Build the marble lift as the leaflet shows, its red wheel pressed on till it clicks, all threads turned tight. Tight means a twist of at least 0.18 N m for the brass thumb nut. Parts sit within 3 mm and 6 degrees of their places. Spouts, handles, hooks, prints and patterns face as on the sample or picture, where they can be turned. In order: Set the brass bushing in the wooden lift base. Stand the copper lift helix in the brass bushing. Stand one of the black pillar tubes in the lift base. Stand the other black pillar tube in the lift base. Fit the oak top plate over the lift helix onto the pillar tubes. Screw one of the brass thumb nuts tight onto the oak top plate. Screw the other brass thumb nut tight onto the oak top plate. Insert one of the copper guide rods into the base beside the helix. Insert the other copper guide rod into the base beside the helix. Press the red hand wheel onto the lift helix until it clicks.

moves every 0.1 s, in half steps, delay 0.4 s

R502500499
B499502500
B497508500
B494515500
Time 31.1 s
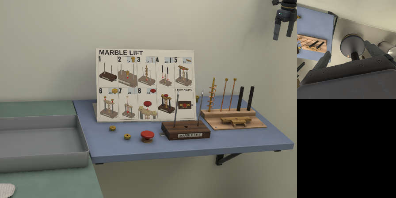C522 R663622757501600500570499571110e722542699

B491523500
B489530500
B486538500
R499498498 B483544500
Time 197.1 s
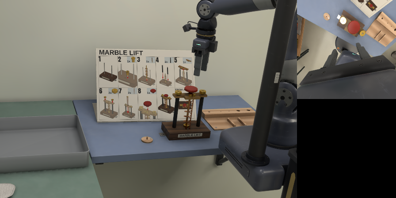C522 R557631639501600500545500589062e624539600

hold
hold
hold
hold
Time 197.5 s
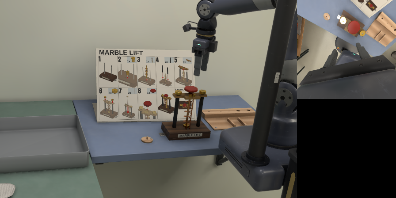C522 R557631639501600500545500589062e624539600

done
